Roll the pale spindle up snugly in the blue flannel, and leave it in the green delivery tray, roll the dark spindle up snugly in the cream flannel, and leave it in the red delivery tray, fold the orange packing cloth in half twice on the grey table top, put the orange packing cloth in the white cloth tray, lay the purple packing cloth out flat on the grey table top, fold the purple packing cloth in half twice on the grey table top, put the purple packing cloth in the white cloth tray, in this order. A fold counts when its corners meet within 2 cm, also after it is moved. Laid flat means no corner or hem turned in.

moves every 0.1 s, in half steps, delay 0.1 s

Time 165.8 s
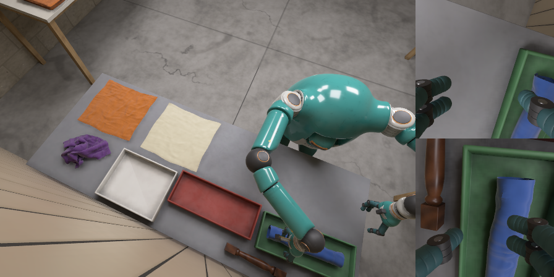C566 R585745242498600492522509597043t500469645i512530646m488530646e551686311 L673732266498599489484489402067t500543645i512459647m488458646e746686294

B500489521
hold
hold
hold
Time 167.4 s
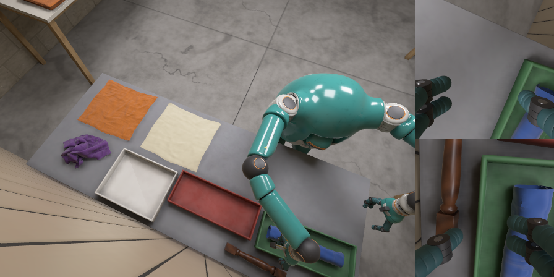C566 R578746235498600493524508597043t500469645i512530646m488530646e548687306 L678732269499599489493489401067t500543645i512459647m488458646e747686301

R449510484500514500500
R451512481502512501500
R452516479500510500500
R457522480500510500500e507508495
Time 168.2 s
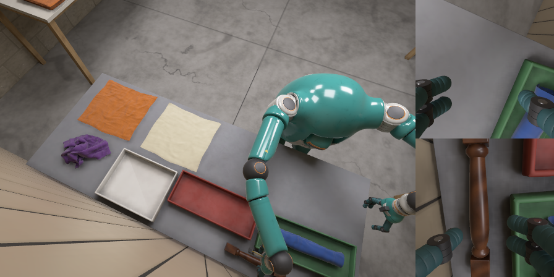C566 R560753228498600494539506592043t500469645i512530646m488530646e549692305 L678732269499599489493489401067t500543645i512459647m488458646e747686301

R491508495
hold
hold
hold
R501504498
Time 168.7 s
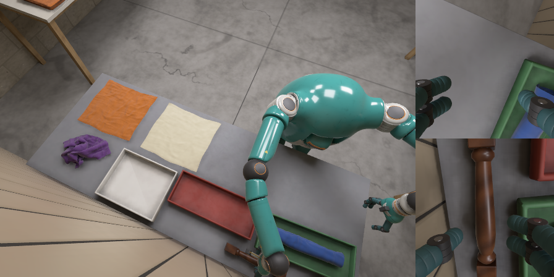C566 R557755227497600493541507591043t500469645i512530646m488530646e549693305 L678732269499599489493489401067t500543645i512459647m488458646e747686301

R500508497503500500500t500501500
R499514494i500499500
R499518494503500500500i500500501
R499522494503502500500t500504500i500497500m500497500
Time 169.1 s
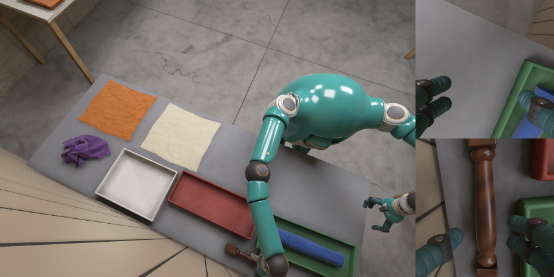C566 R557757226497600495541506591043t500470645i512530646m488530646e552694304 L678732269499599489493489401067t500543645i512459647m488458646e747686301

R499524494504502498500t500501500i500498500m500498500
R499524494t500503499i500497499m500497500
R500524497t500499500i500499500m500500501
R498522499500500500500m500501500
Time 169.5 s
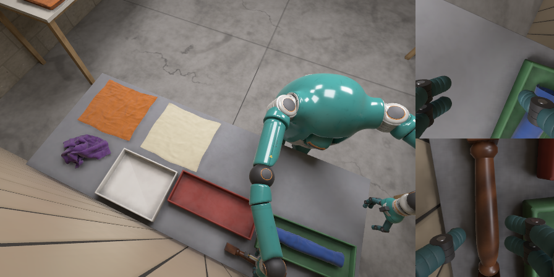C566 R557762225498600497542504591038t500473645i512528646m488527646e556698301 L678732269499599489493489401067t500543645i512459647m488458646e747686301

R498520499m500501500
R500516500
R500510500
R500504500
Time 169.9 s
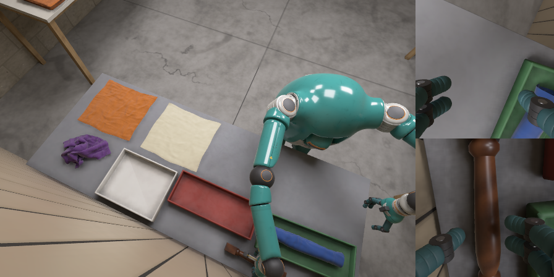C566 R557766225498600497542503591039t500471645i512528647m488528647e557701301 L678732269499599489493489401067t500543645i512459647m488458646e747686301

hold
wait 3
R500502500
R500504500
R500508500
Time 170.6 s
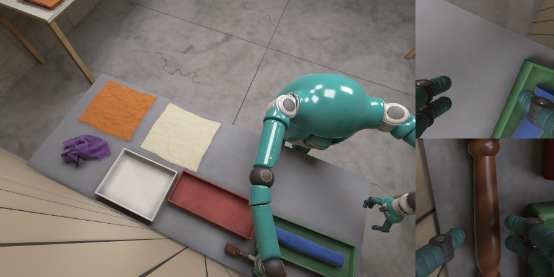C566 R557766225498600497542503591039t500471645i512528647m488528647e557701301 L678732269499599489493489401067t500543645i512459647m488458646e747686301

R500508500
R500510500
R500510500
R500512500
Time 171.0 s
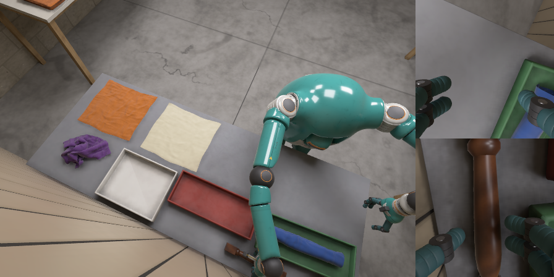C566 R557768225498600497542504591039t500471645i512528647m488528647e557702301 L678732269499599489493489401067t500543645i512459647m488458646e747686301

R497512500
R497512500
R500510500
R500508500
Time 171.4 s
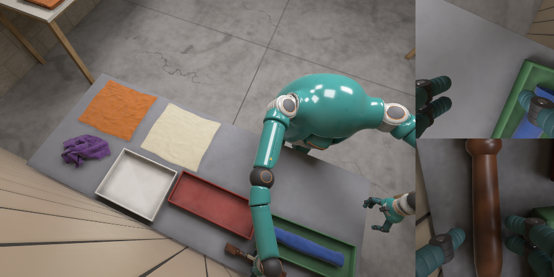C566 R557770225498600497542503591039t500471645i512528647m488528647e557703301 L678732269499599489493489401067t500543645i512459647m488458646e747686301

R500506500
R500504500
R500504500
hold
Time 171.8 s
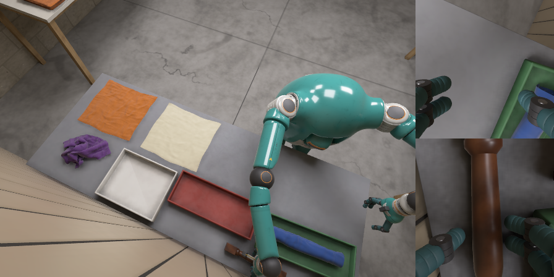C566 R557772225498600497542503591039t500471645i512528647m488528647e558704301 L678732269499599489493489401067t500543645i512459647m488458646e747686301

Ri500501500
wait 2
Rt500505500i500495500m500495500
hold
Rt500505500i500495500m500495500
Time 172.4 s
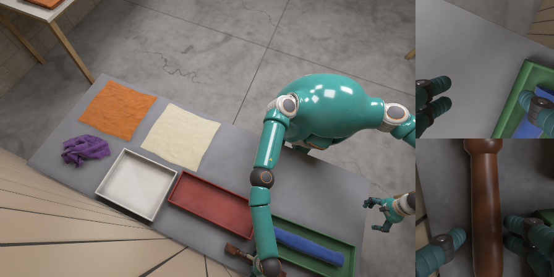C566 R557772225498600497542503591037t500472645i512527647m488527647e558704301 L678732269499599489493489401067t500543645i512459647m488458646e747686301

Rt500505500i500495500m500495500
Rt500504500m500495500
Rt500503499i500498499m500497499
Rt500508497i500494498m500494498
Rt500514494i500490496m500490496
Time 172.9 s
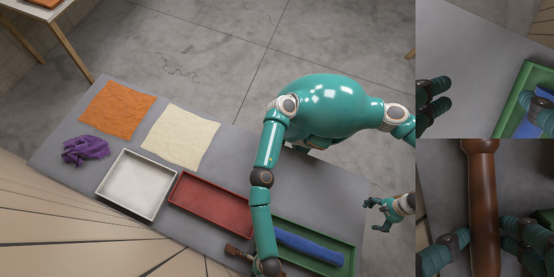C566 R557772225498600497542503591026t500478645i512521647m488522647e558704301 L678732269499599489493489401067t500543645i512459647m488458646e747686301

hold
Rt500515494i500488496m500488496
Rt500515495
hold
hold
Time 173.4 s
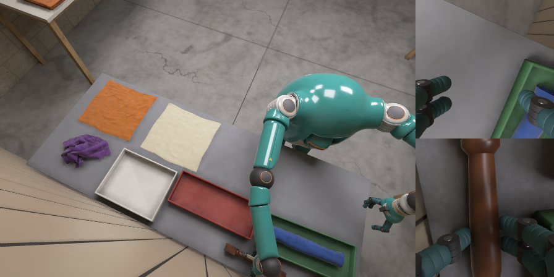C566 R557772225498600497542503591024t500480645i512520646m488521646e558704301 L678732269499599489493489401067t500543645i512459647m488458646e747686301

R500494500
R500488500
R500482500
R500478500501502498500
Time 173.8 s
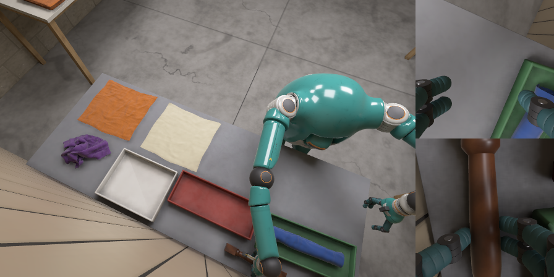C566 R557771225498600497542503591024t500480645i512520646m488521646e557704301 L678732269499599489493489401067t500543645i512459647m488458646e747686301

R500472500
R500468500
R500468500
R502468501
